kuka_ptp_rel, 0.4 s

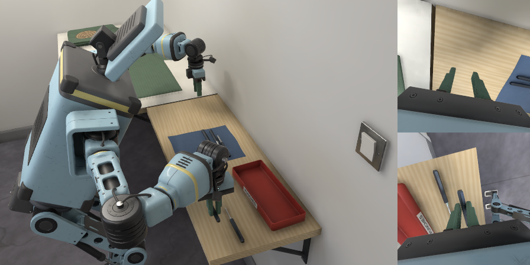R joints 113 90 -80 127 91 -92 125, 366 -427 73, 0 -1 -100, -100 -3 0, 13. L joints 121 54 -85 102 91 -95 48, 523 299 92, 0 -1 -100, 1 -100 1, 38. Torso joints 340. Base. Camera 119 -1259 936, 21 81 -55, 96 -28 -5

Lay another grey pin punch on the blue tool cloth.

R: PTP_REL {A1 6.76, A2 -15.19, A3 -5.91, A4 0.72, A5 0.30, A6 -0.91, A7 16.43}
R: GRIP(11.3)
L: PTP_REL {A1 0.05, A2 0.06, A3 0.03, A4 0.13, A5 0.02, A6 -0.03, A7 0.08}
